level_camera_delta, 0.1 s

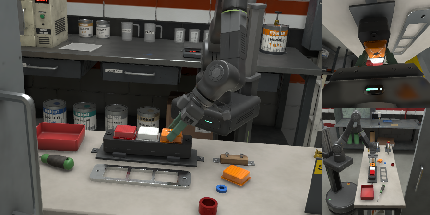R 53 462 1010, -57 82 4, -7 0 -100, 51. Base. Camera 546, 2 36 93, 100 -5 0

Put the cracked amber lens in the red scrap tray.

R499485499500500500496 B500500500
